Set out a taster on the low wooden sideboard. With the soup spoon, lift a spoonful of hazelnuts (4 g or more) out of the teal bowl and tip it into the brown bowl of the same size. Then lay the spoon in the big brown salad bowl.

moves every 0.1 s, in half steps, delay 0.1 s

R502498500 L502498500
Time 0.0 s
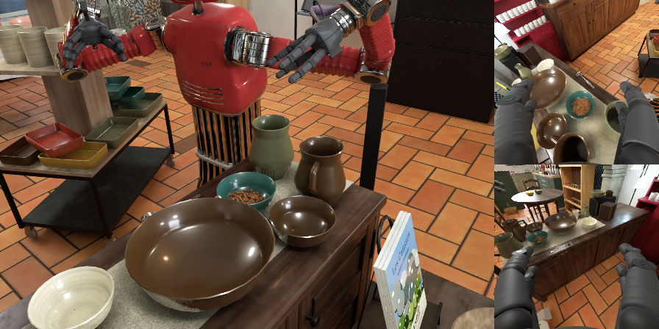C531 R389570531530540413405501468126t518426647i518574647m482574647r482426647e328602624 L515567471418552476488525596126t518574647i518426647m482426647r482574647e588590543

hold
hold
R500496502 L500498502
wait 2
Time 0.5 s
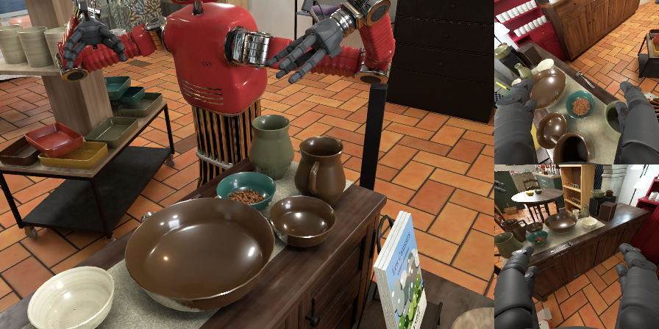C531 R389570531530540413405501468126t518426647i518574647m482574647r482426647e328602624 L515567471418552476488525596126t518574647i518426647m482426647r482574647e588590543

hold
hold
hold
hold
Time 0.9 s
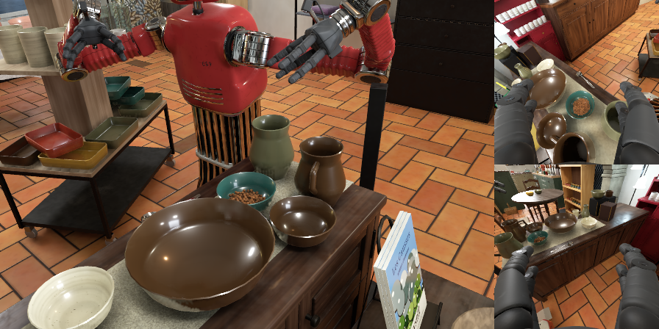C531 R389570531530540413405501468126t518426647i518574647m482574647r482426647e328602624 L515567471418552476488525596126t518574647i518426647m482426647r482574647e588590543

L499496504504496501500t500496500i500504500m500504500r500496500
L494496507508490500500t500493500i500508500m500508500r500492500
L489496512515482499500t500490500i500510500m500510500r500490500
L484496515521476499500t500489500i500510500m500510500r500490500
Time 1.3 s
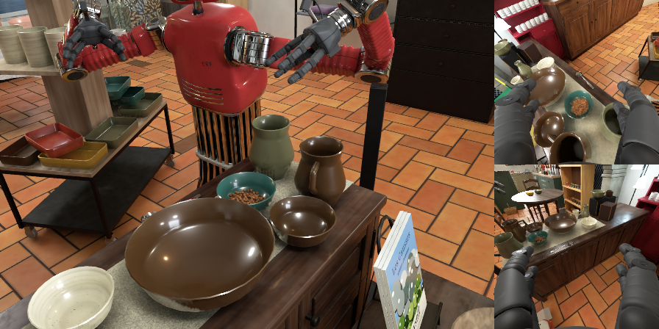C531 R389570531530540413405501468126t518426647i518574647m482574647r482426647e328602624 L514567472419553475483521596121t518569647i518432647m482432647r482568647e588589543

L481498518525472500500t500491500i500510500m500510500r500490500
L479498518525470500500t500493500i500511500m500511500r500489500
L479498518524468502500t500495500i500511500m500511500r500489500
L479496518524468504500t500495500i500511500m500511500r500489500
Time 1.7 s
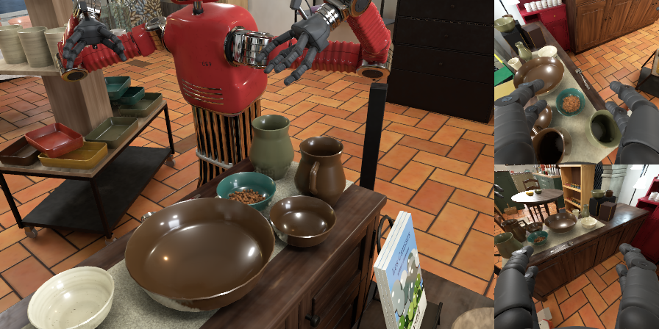C531 R389570531530540413405501468126t518426647i518574647m482574647r482426647e328602624 L510568475425558468464505593097t518557647i518444647m482444647r482556647e589586546

L479496518524468504500t500494500i500511498m500511498r500489498
L479498518524468504500t500493500i500511494m500511494r500489494e501482504
L478498515523468506500t500492499i500511489m500511489r500489489e500484500
L478498515523468506500t500491497i500511486m500511486r500489486e500486498
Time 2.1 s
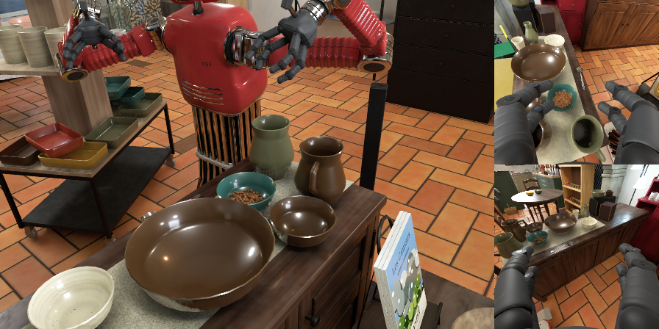C531 R389570531530540413405501468126t518426647i518574647m482574647r482426647e328602624 L506568478432562462443488582075t518550647i518459643m482459643r482541643e590582548

L478498515521466507500t500491494i500510489m500510489r500490489
L478500515521466507500t500491491i500510494m500510494r500490494
L478498515521466507500t500491489i500510498m500510498r500490498
L478498515520466509500t500490489i500511499m500511499r500489499
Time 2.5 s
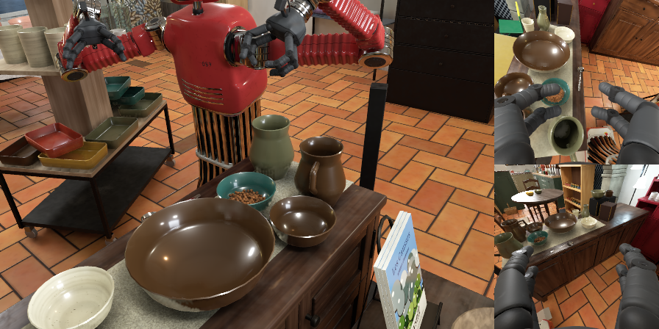C531 R389570531530540413405501468126t518426647i518574647m482574647r482426647e328602624 L501568481439565456427474563051t518538639i518471631m482471631r482529631e590578547

L478498513520466509500t500491493i500505500m500505500r500495500
L478500513520466511500t500492497i500505500m500505500r500495500
L478500513518466511500t500494499i500503500m500503500r500497500
L476500513518464511500t500495500
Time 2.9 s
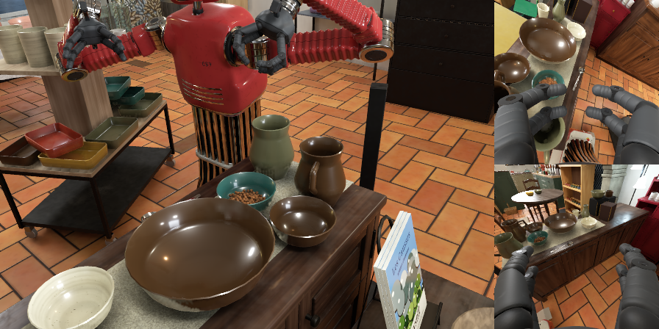C531 R389570531530540413405501468126t518426647i518574647m482574647r482426647e328602624 L497568483446568451416461539032t518527631i518479631m482479631r482521631e589573546

L477500511518464511500t500494500
L477500509518466513500t500494500e488482472
L477500511516466512500t500499499i500502499m500502499r500498499
L477500509516466512500t500497498i500507497m500507497r500493497
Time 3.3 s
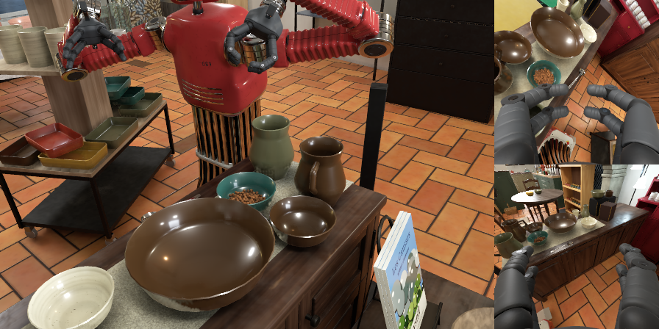C531 R389570531530540413405501468126t518426647i518574647m482574647r482426647e328602624 L492569485453571447414451512023t518520631i518481630m482481630r482519630e587568542

L477500509515466514500t500501500i500501500m500501500r500499500
L477500509515464514500t500498501i500498501m500498501r500502501
L478502507513464513500
L476504506515464514500
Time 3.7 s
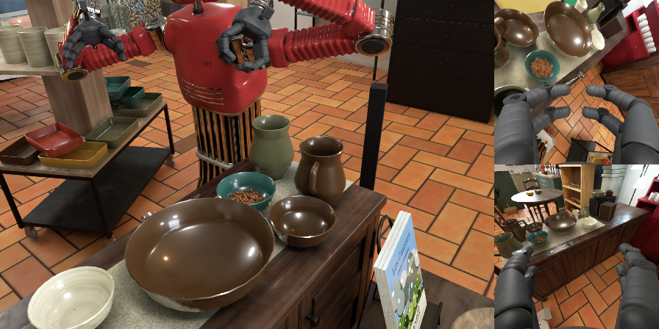C531 R389570531530540413405501468126t518426647i518574647m482574647r482426647e328602624 L487570487460573444419444485021t518519630i518483630m482483630r482517630e583565534

L476502505515466516500
L478502505515466516500
L478502505513464515500
L476504505513464515500
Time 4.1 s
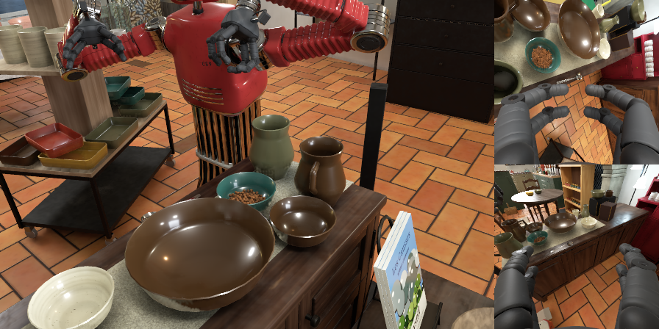C531 R389570531530540413405501468126t518426647i518574647m482574647r482426647e328602624 L483571487467575442432439459021t518518631i518481630m482481630r482519630e578560527

L477504503513466515500
L477504501513466515500
L478504499512466517500
L478504497514466518500
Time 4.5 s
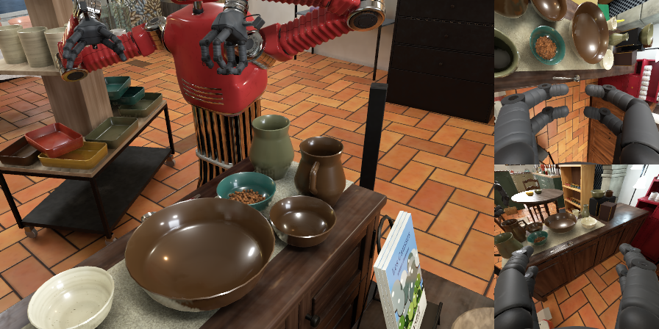C531 R389570531530540413405501468126t518426647i518574647m482574647r482426647e328602624 L478572487474577442452437439021t518518631i518481630m482481630r482519630e574546530

L481506495514466518500
L481506493514466518500
L481508493512468517500
L482512489514468518500
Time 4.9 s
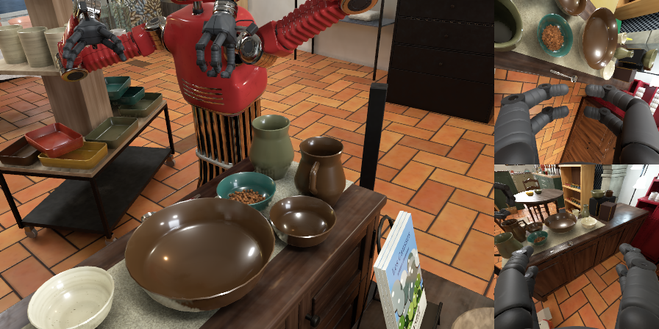C531 R389570531530540413405501468126t518426647i518574647m482574647r482426647e328602624 L474574486478580444477440424021t518518631i518481630m482481630r482519630e568535531

L478530482517466516500
L473550475519468515500
L468576470519472513500
L467594465519474513500
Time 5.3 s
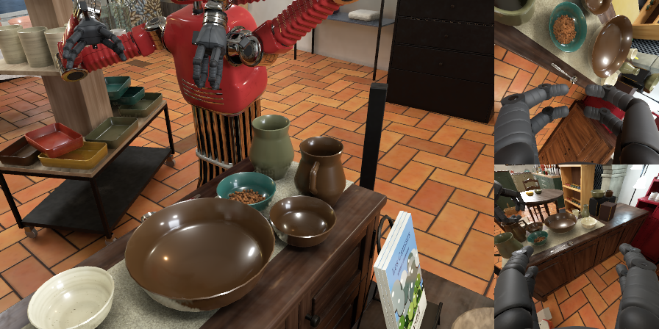C531 R389570531530540413405501468126t518426647i518574647m482574647r482426647e328602624 L469582482482584449502449414021t518518631i518481630m482481630r482519630e561528529

L465604465520478511500
L467602465520480509500
L469602466520482509500
L471604466521480507500
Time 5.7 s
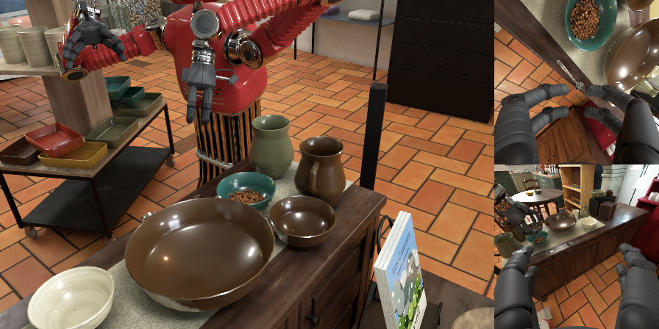C531 R389570531530540413405501468126t518426647i518574647m482574647r482426647e328602624 L461604475484590459520462409021t518518631i518481630m482481630r482519630e549527518

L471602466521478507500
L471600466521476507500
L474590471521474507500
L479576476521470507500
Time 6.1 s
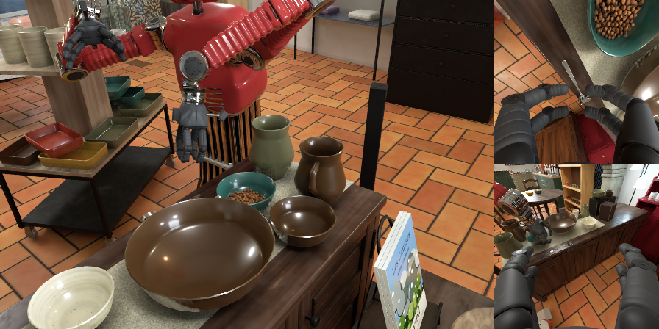C531 R389570531530540413405501468126t518426647i518574647m482574647r482426647e328602624 L455626468486595471536478409021t518518631i518481630m482481630r482519630e536531505

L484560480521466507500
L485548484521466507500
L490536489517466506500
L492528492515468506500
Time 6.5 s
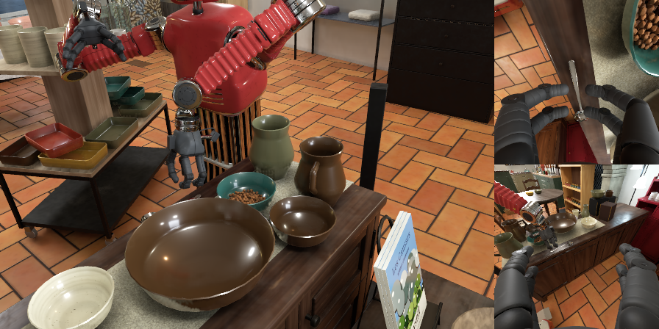C531 R389570531530540413405501468126t518426647i518574647m482574647r482426647e328602624 L452639464487598483557493418021t518518631i518481630m482481630r482519630e527537497

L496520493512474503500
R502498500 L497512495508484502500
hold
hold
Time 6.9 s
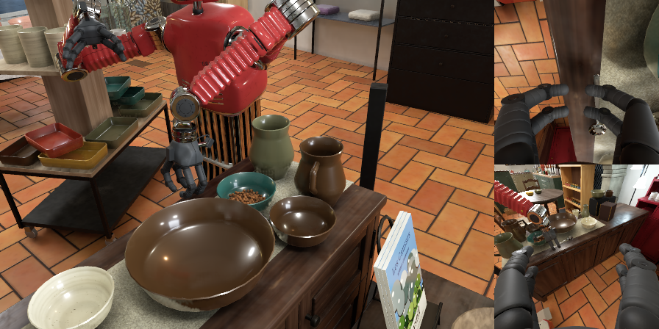C531 R389570531530540413405501468126t518426647i518574647m482574647r482426647e328602624 L451643463488599488570500429021t518518631i518481630m482481630r482519630e523540495

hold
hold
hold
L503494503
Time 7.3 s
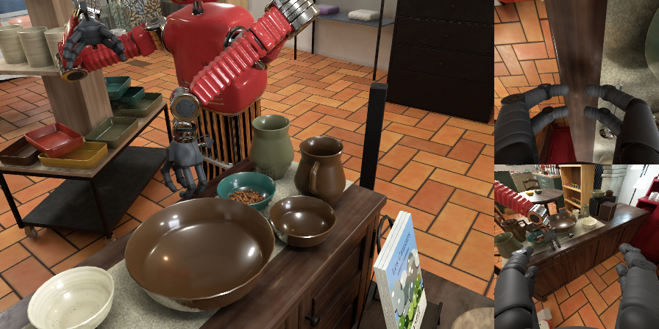C531 R389570530530540413405501468126t518426647i518574647m482574647r482426647e328602624 L451643463488598488570500429021t518518631i518481630m482481630r482519630e523540494

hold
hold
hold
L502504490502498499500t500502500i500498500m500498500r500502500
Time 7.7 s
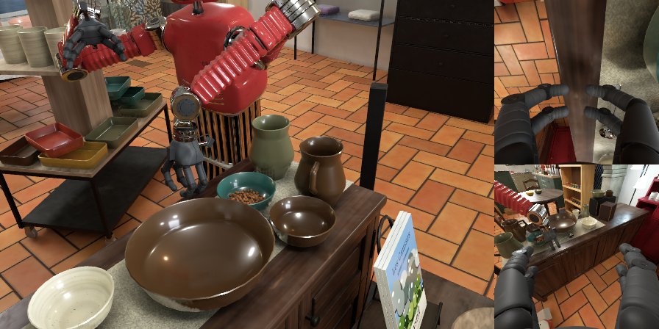C531 R389570531530540413405501468126t518426647i518574647m482574647r482426647e328602624 L451643463487598488570500428021t518518631i518481630m482481630r482519630e523540495

L508510477505496495500t500505500i500495500m500495500r500505500
L519516457509494490500t500509500i500492500m500492500r500508500
L528518445512490486500t500507500
L534516444512490486500
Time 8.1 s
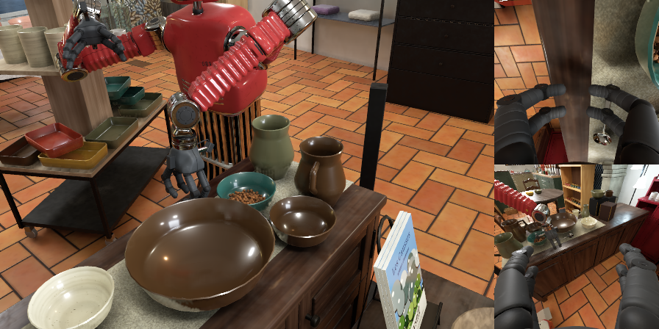C531 R389570531530540413405501468126t518426647i518574647m482574647r482426647e328602624 L454645457493599492572500431033t518525631i518476631m482476631r482524631e521543493

L531510456511492488500
L525502473506494491500
L516498485503496495500
hold
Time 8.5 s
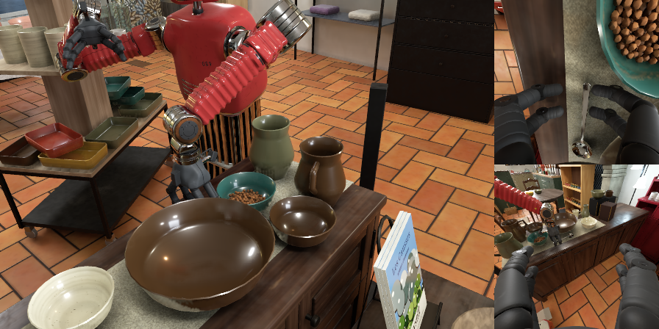C531 R389570530530540413405501468126t518426647i518574647m482574647r482426647e328602624 L460648449501600499576499435038t518527631i518473631m482473631r482527631e518547490

hold
L502498500
hold
hold
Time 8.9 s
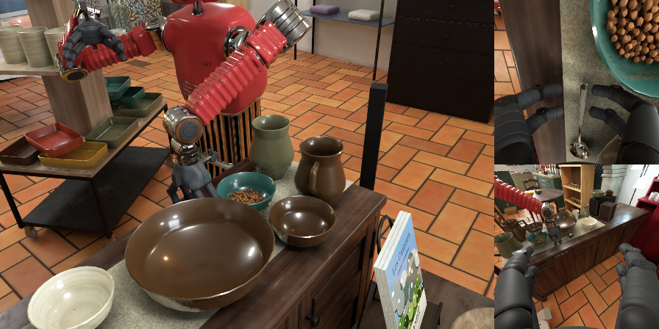C531 R389570531530540413405501468126t518426647i518574647m482574647r482426647e328602624 L460648448501600499576498435038t518527631i518473631m482473631r482527631e517547490

hold
L501500502
L501504502
L500506500
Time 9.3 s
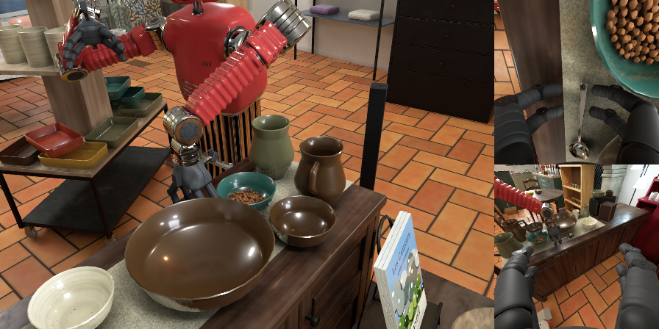C531 R389570531530540413405501468126t518426647i518574647m482574647r482426647e328602624 L460648449501600499576498435038t518527631i518473631m482473631r482527631e517547490

L500508500
L500508500
L500508502
L500508500
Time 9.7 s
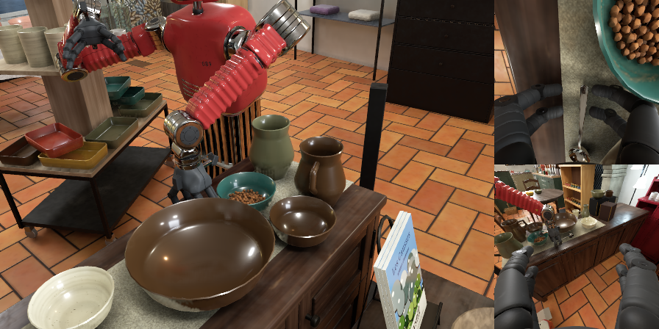C531 R389570531530540413405501468126t518426647i518574647m482574647r482426647e328602624 L460651448501600499576498435038t518527631i518473631m482473631r482527631e517548489

L500508500
L502508500
L502496500
L501496502
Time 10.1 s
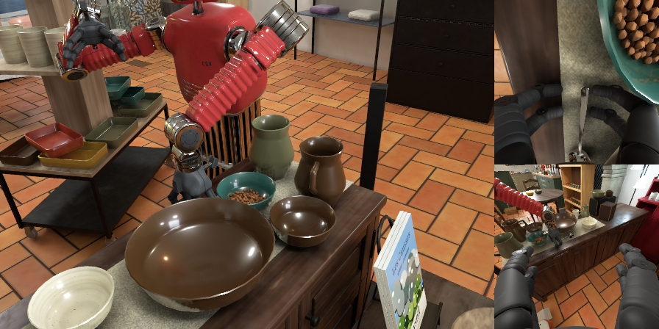C531 R389570531530540413405501468126t518426647i518574647m482574647r482426647e328602624 L460652448501600499576498435038t518527631i518473630m482473630r482527630e516549489

hold
hold
hold
hold
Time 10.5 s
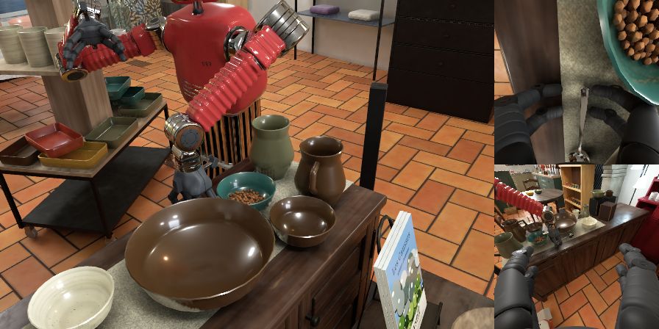C531 R389570531530540413405501468126t518426647i518574647m482574647r482426647e328602624 L460652448501600499576498435039t518527631i518473630m482473630r482527630e516549489

Lt500498500
L498496501500496500500t500495500i500504500m500504500r500496500
L493496502500490500500t500494500i500505500m500505500r500495500
L484494506498482500500i500505500
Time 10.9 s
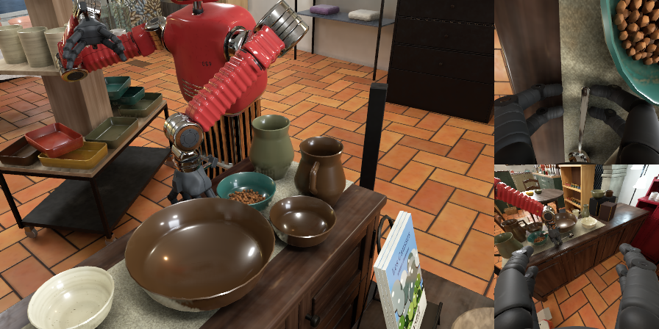C531 R389570531530540413405501468126t518426647i518574647m482574647r482426647e328602624 L459652448501600499577498437034t518524631i518475630m482475630r482525630e516549489

L475494508498474500500i500505500m500499500r500495500e484500498
L471494507498472501500t500499500i500504500m500498500r500496500e489508495
L470496505495472503500t500498500e488504497
L471496501493474504500t500502500i500501500m500501500r500499500e486504497
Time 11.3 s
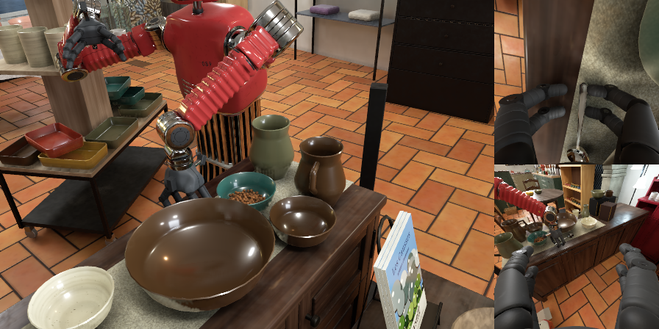C531 R389570530530540413405501468126t518426647i518574647m482574647r482426647e328602624 L454652450501600498587498451025t518521631i518480630m482475631r482520630e513549489

L470496497491474504500t500496497i500509496m500511496r500491496e486506497
L474494488489480502500t500490494i500517491m500520491r500483491e484506496
L478492480485488501500t500487493i500520489m500522489r500480489e484502498
L487490476484496498500t500503502i500494503m500497503r500506503e490500500
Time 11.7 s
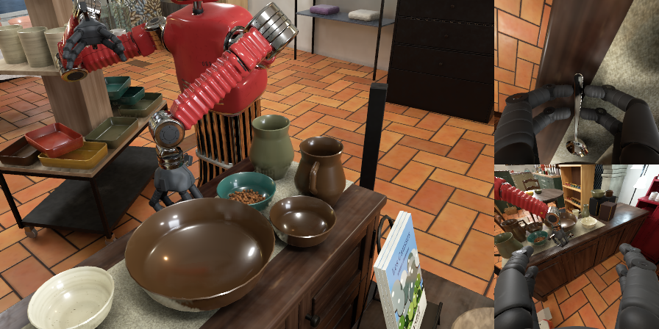C531 R389570530530540413405501468126t518426647i518574647m482574647r482426647e328602624 L448651448501600491594496466007t518514627i518491625m482488625r482509625e510550488

L497494477484500496500t500506505i500487507m500490507r500513507e492504498
L502492482488500497500t500507505e494502499
L503494488492500498500
L501494494
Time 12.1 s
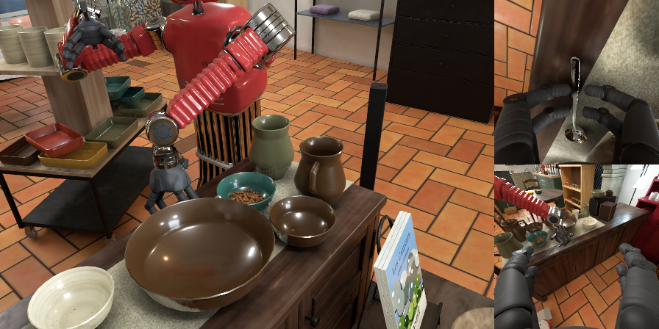C531 R389570531530540413405501468126t518426647i518574647m482574647r482426647e328602624 L448650443503598482594491468019t518518630i518483630m482483630r482517630e508550488

L500496498498500500500
hold
hold
hold
L500496502500498500500
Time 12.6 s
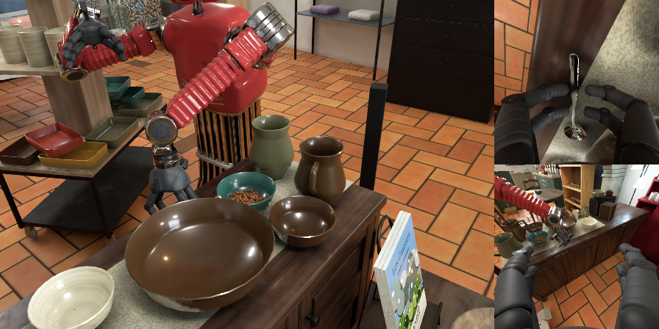C531 R389570531530540413405501468126t518426647i518574647m482574647r482426647e328602624 L448650442503598481594491468021t518518630i518482630m482482630r482518630e507550488

L498498501500496500500e501510496
L496498499500494500500e505514495
L498500500500494500500e505514495
L498502500e497512495
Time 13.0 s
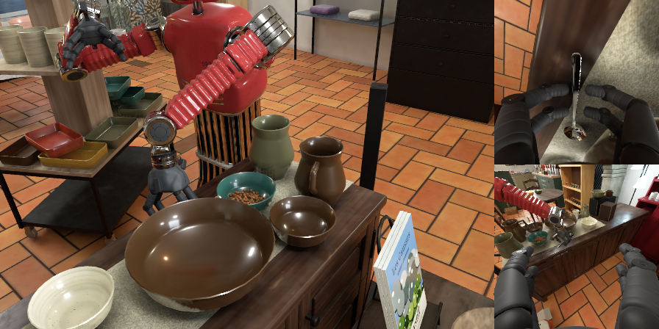C531 R389570530530540413405501468126t518426647i518574647m482574647r482426647e328602624 L447650442504598481595491471021t518518630i518482630m482482630r482518630e508551487

L500504500
L500506500
L501506502
L502496500
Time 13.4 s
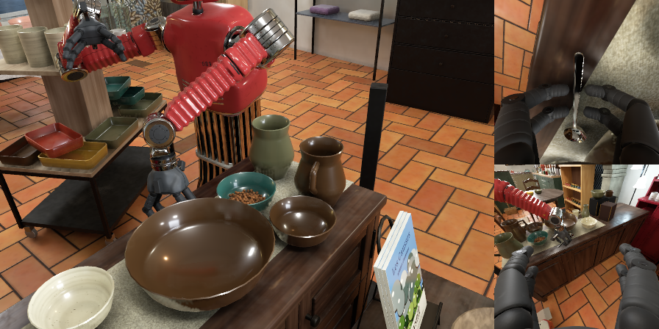C531 R389570531530540413405501468126t518426647i518574647m482574647r482426647e328602624 L447651442504598481595491472020t518518630i518482629m482482630r482518630e508553487

Li500499502
Li500499502
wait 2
Li500499500
Lt500496500i500503500m500503500r500497500
L501498502t500495500i500505500m500505500r500495500
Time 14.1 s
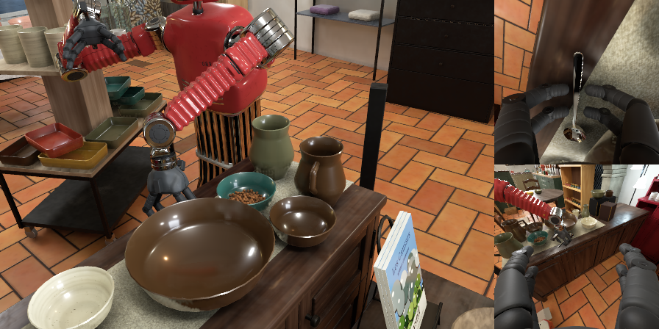C531 R389570531530540413405501468126t518426647i518574647m482574647r482426647e328602624 L447651442504598481595491472021t518518630i518482631m482482630r482518630e508553487

hold
Lt500497500i500505500m500505500r500495500
Lt500497500i500505500m500505500r500495500
Lt500497500i500505500m500505500r500495500
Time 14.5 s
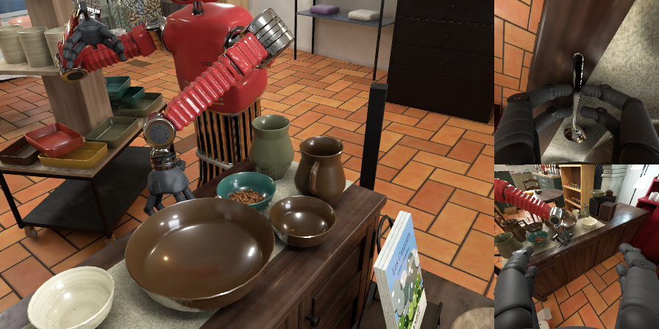C531 R389570531530540413405501468126t518426647i518574647m482574647r482426647e328602624 L447651442504598481595491472010t518513630i518487630m482487631r482513630e508552487

Lt500497500i500505500m500505500r500495500
Lt500502500i500499500m500502500r500495500
Lt500499499i500502499m500502499r500498499
Lt500497497i500505496m500505496r500496496
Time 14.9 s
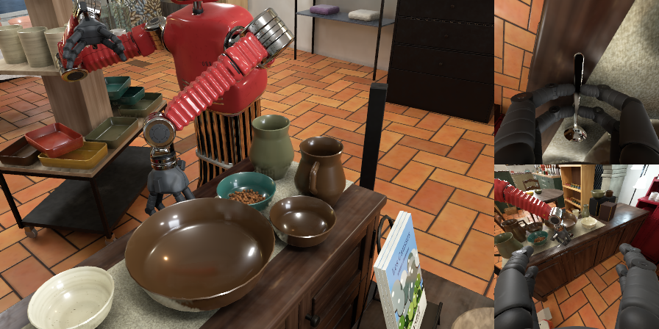C531 R389570531530540413405501468126t518426647i518574647m482574647r482426647e328602624 L447651442504598481595491472008t518513631i518489631m482490631r482509631e508552487

Li500506497
Lm500505497r500496497
L500498500t500498499
Lr500496499
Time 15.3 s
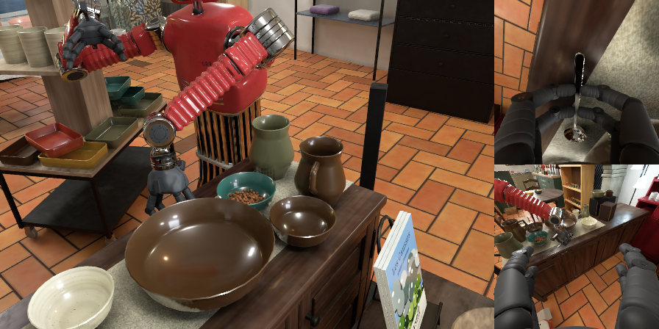C531 R389570531530540413405501468126t518426647i518574647m482574647r482426647e328602624 L447651442504598481595491472005t518511630i518491630m482491630r482509629e508552487

L502500500i500503499
Lm500503499
L502500500500498500500
hold
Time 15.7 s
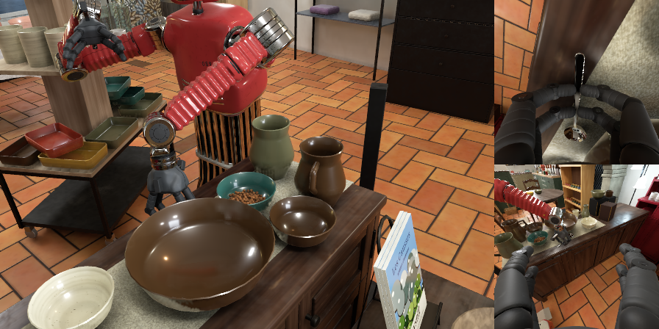C531 R389570531530540413405501468126t518426647i518574647m482574647r482426647e328602624 L447651442504598481595491472004t518511630i518491630m482491629r482509630e508552487

hold
L501496502500502500500
L501488504500504500500
L501468506500510498500i500504498r500497499
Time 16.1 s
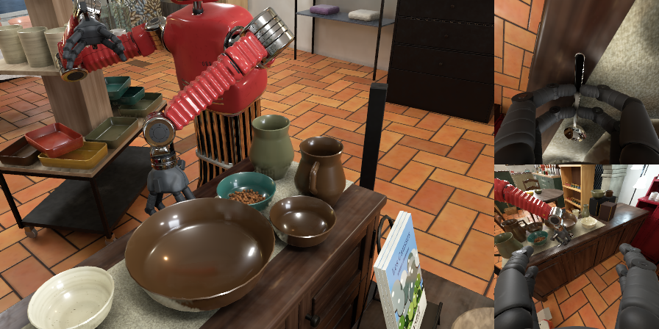C531 R389570530530540413405501468126t518426647i518574647m482574647r482426647e328602624 L447651442504598481595490471004t518511629i518491630m482491630r482508630e508552487

L505450512499516496500
L522444526498526491500
R501498502 L543448541497532487500
L560456550496534483500e559472520
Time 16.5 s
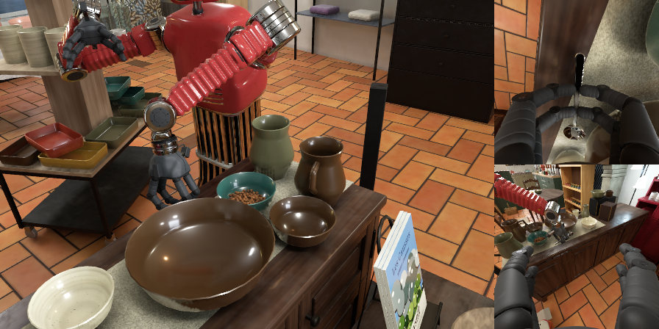C531 R389570531530540413405501468126t518426647i518574647m482574647r482426647e328602624 L450642446505598479590486458004t518511629i518491630m482491630r482508630e512548489

L565462553495534480500
L568468550495534478500
L565470545497534479500
L561470536497534477500
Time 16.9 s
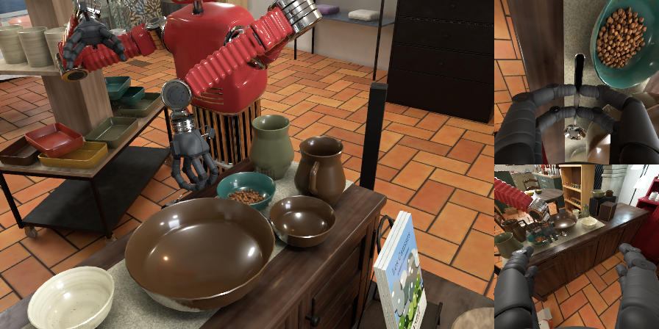C531 R389571531530540413405501468126t518426647i518574647m482574647r482426647e328602625 L463635456513596473574473438004t518511629i518491630m482491630r482508630e524542494

L559468529497534477500
L555466518499534477500
L554466507501532478500
L552466498501532478500
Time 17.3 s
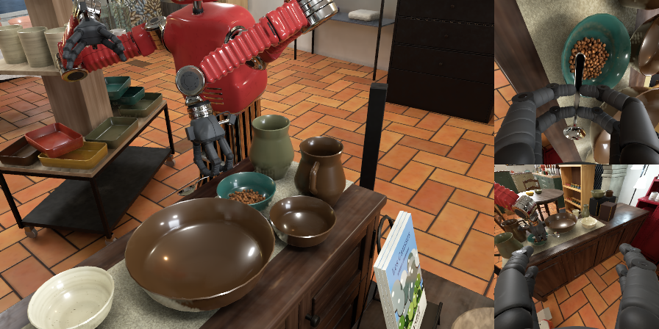C531 R389570531530540413405501468126t518426647i518574647m482574647r482426647e328602625 L475628461520593468551462423004t518511629i518491630m482491630r482508630e534539499

L549466493501532478500
L546464489502532476500
L545464486502534476500
L541466483504532476500e523502514
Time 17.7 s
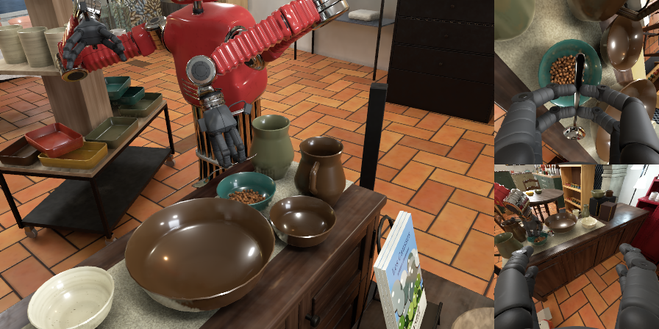C531 R389570531530540413405501468126t518426647i518574647m482574647r482426647e328602625 L485622459527589464525457413004t518511629i518491630m482491630r482508630e541538503

L542466481504532476500
L538468480504532474500
L534468479504532474500
L530472478504530474500
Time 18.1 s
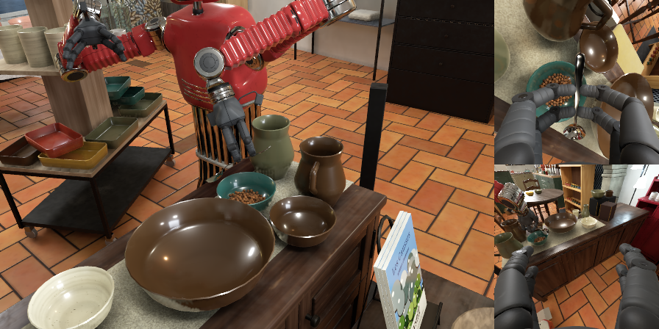C531 R389570531530540413405501468126t518426647i518574647m482574647r482426647e328602624 L493615455533585459497458409004t518511629i518491630m482491630r482508630e546538506

L528474476506530475500
L527476476507530473500
L522478477507530473500
L520484476507530473500
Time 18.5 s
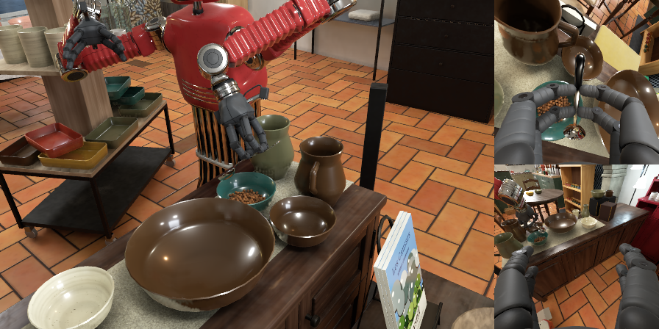C531 R389570531530540413405501468126t518426647i518574647m482574647r482426647e328602624 L499611449539581455470465411004t518511629i518491630m482491630r482508630e547536508

L521488474509528473500i500504497r500498499
L519490474509528473500
L517492473509528473500
L515498473509526473500
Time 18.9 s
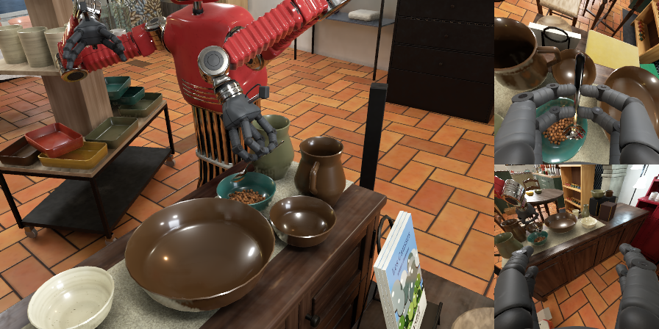C531 R389571531530540413405501468126t518426647i518574647m482574647r482426647e328602624 L503609444544575452447479418004t518511629i518491630m482491630r482508630e545534508

L513502470509526471500
L511506470509526471500
L511508474510524476500
L509506482509518482500
